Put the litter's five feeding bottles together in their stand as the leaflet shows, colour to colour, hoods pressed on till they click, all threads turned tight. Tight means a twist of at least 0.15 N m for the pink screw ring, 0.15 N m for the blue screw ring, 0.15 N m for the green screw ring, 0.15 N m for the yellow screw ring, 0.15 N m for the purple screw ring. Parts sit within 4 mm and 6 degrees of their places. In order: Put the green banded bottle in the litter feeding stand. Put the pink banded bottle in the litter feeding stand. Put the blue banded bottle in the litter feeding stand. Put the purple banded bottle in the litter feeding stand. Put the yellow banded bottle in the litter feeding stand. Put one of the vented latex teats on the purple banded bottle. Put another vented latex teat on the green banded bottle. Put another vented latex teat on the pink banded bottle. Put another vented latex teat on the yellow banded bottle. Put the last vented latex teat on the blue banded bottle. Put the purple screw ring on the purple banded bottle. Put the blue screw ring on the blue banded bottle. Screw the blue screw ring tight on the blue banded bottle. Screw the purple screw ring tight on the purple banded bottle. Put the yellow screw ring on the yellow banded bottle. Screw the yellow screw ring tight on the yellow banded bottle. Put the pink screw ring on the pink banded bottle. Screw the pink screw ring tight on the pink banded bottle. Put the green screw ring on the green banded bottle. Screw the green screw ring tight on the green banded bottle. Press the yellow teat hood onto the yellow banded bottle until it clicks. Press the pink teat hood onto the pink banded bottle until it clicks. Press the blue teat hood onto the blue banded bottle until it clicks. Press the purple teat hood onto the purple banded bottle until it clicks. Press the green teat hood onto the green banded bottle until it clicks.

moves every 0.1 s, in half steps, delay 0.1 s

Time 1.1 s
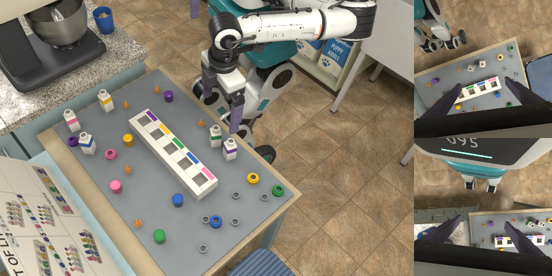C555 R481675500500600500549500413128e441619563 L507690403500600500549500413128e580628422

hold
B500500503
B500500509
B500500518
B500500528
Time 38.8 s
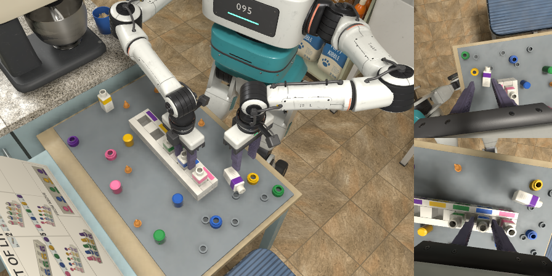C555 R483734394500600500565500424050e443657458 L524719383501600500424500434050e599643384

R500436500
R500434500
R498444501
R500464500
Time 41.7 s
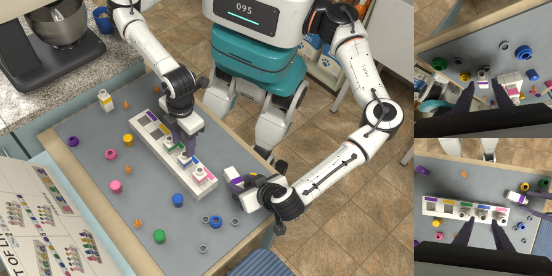C555 R482719394500600500565500424050e443648458 L521740380468574560412500452050e601670383

L492520515
L492518515
L492518515
L492518515
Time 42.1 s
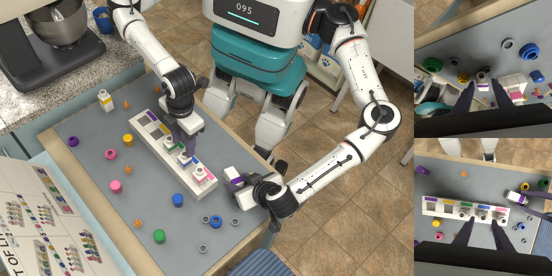C555 R482719394500600500565500424050e443648458 L520744383468574560412500452050e601673383

L493518512
L497512508
L499504503
hold
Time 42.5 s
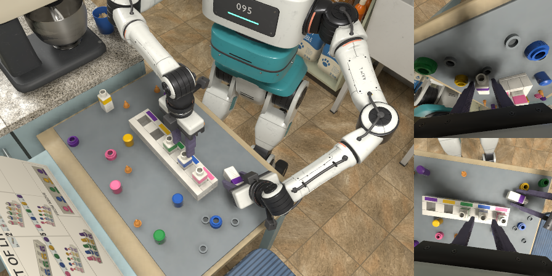C555 R482719394500600500565500424050e443648458 L519747385468574560412500452050e600674383

hold
L500498500500500500479
hold
L500500500
hold
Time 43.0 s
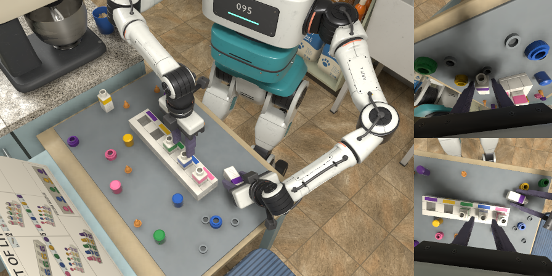C555 R482719394500600500565500424050e443648458 L519747385468574560412500452034e600674383

hold
hold
L500482500
L500448500500500500493e513470498
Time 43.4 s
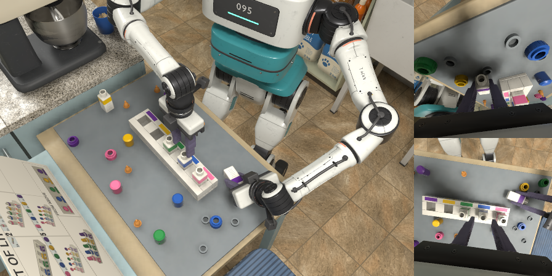C555 R482719394500600500565500424050e443648458 L519745385468574560412500452034e601673383

L500434500496500500504e513458496
L499446503488502499500e521464501
L500470504479504499500e521474503
L501490506472506498500e519472502
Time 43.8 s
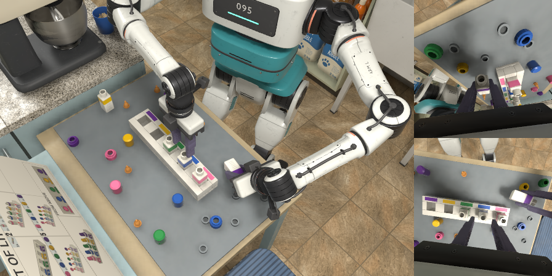C555 R482718394500600500565500424050e443648458 L519734385469579553411496454033e605665383

L502502508470506497500
L502504508469508495500
L501504506467508496500
L502504508467508496500
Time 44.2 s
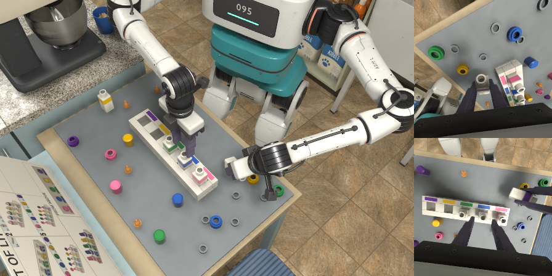C555 R482718394500600500565500424050e443649458 L519735387474590534409488460033e608660384

L502502508467508496500
L503502505468508493500
L501502506468508493500
L501502506468508493500
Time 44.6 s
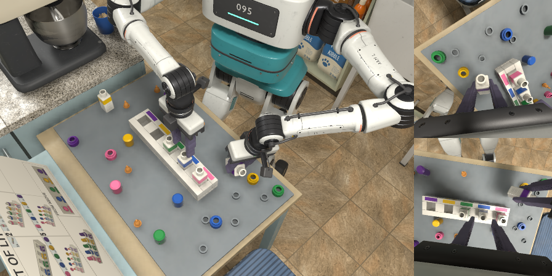C555 R482719394500600500565500424050e443649458 L519736388478597511406483470033e608656384

L502502508468508493500
L504500507470508493500
L503500505469508491500
L503498505469508491500
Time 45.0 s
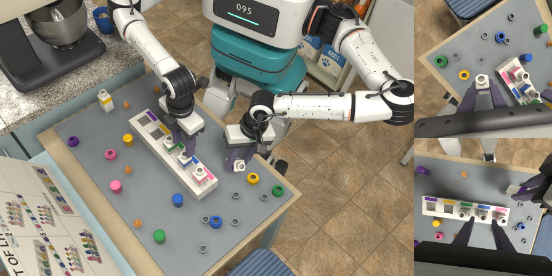C555 R482719394500600500565500424050e443649458 L520736390483598489404481480033e603652383

L502498508469508491500e451480495
L501498506468508489500e442478495
L501498506468508489500
L504498507470508488500
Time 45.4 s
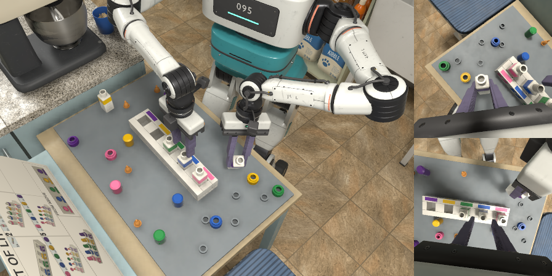C555 R482719394500600500565500424050e443649458 L520735391489593466402485490033e591649382

L504496507470508488500
L502496508469508486500
L502496508469506486500
L502496508469506486500
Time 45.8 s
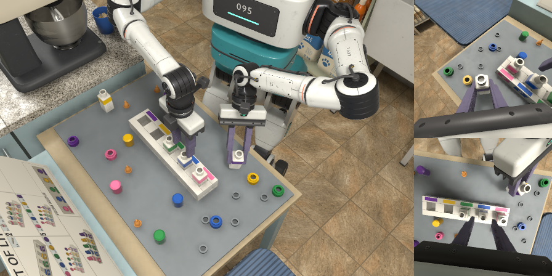C555 R482719394500600500565500424050e443649458 L521734393495584446400493498033e575648383

L502504508472506489500
L501520506478504491500
L502524504486502494500
hold
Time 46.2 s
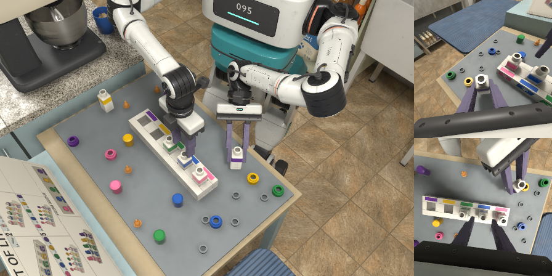C555 R482719394500600500565500424050e443648458 L521737394498573432400500502033e561652386

L498502501
L500500500
hold
L500504500
L501510502502500499500
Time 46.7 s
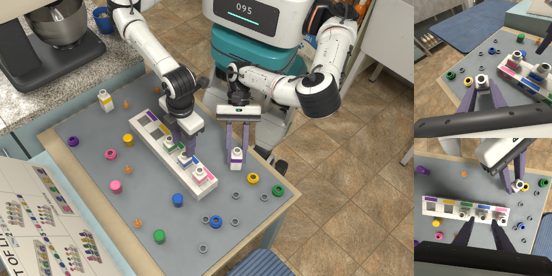C555 R482719394500600500565500424050e443648458 L521738394498573432400500502033e560652386

L501514502504500500500
L501514502504500500500
L501514502
L500512500
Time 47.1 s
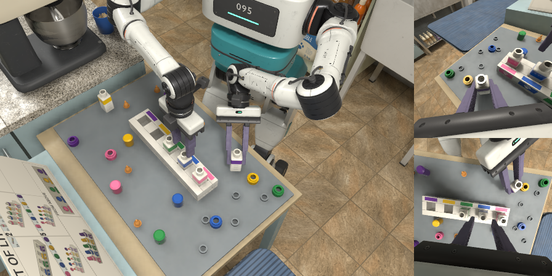C555 R482719394500600500565500424050e443649458 L521741395498575434400500502033e561654386

L500510500
hold
hold
hold
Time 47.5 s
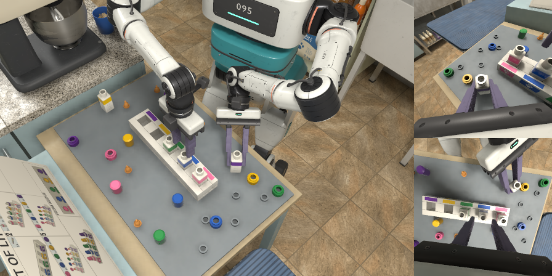C555 R482719394500600500565500424050e443648458 L521742395498575434400500502033e560655386

L500500500502500499521
hold
hold
hold
hold
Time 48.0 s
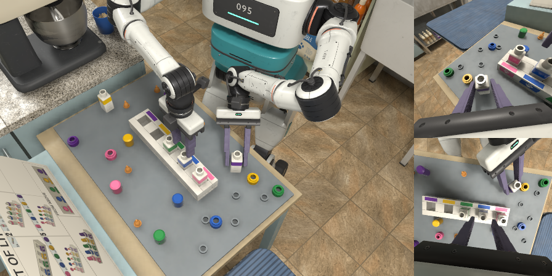C555 R482719394500600500565500424050e443649458 L521742395499575434400500502054e561654386

hold
L500486513
L500460536
L500438540
